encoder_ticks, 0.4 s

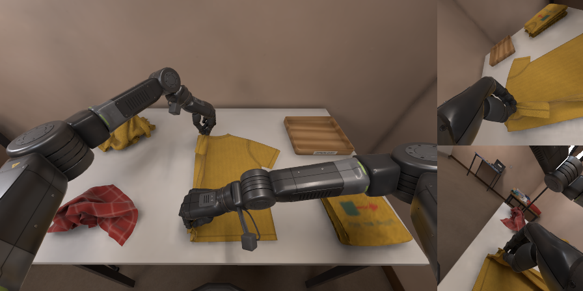R joints 81 32 -105 119 65 -22 4, 309 77 836, 0 32 -95, 0 95 32, 0, tips 15 34 123, 22 48 125, 3 46 125, -12 47 122, -28 49 110. L joints 84 18 -77 54 104 -66 -48, 615 48 896, 0 0 -100, -22 98 0, 0, tips 15 -40 124, 21 -53 126, 5 -51 125, -12 -47 122, -27 -49 109. Torso joints 256. Base. Head 0 42. Camera 113 0 1346, 69 0 -72, 0 -100 0
2969,2406,855,3404,2793,1803,2098,0,15,34,123,22,48,125,3,46,125,-12,47,122,-28,49,110,3009,2258,1168,2663,3228,1301,1498,0,15,-40,124,21,-53,126,5,-51,125,-12,-47,122,-27,-49,109,256,0,0,2048,2048,2525

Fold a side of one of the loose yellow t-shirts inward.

2964,2451,805,3402,2838,1916,2009,0,21,72,103,18,26,113,5,35,118,-12,47,122,-28,50,109,2984,2174,1175,2570,3226,1297,1424,0,21,-79,101,19,-27,113,5,-40,118,-12,-48,122,-27,-49,109,256,0,0,2048,2046,2525
